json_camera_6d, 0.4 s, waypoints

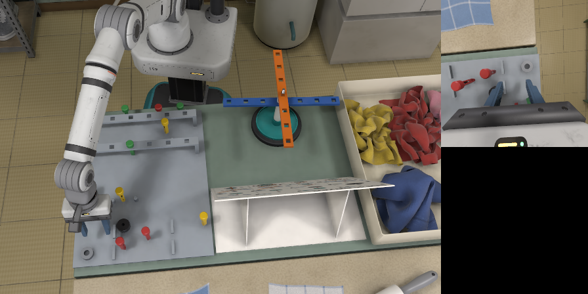R -325 217 1172, 2 69 72, -100 8 -5, 49. Camera 1208, 1 -50 -87
{"arm": {"position": [-0.325, 0.217, 1.172], "rotation": [0.090, 0.720, -0.688, -0.996, 0.077, -0.051], "gripper": 0.049}}

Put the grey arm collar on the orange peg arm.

{"arm": {"position": [-0.360, 0.257, 1.175], "rotation": [0.099, 0.707, -0.700, -0.995, 0.083, -0.057], "gripper": 0.049}}
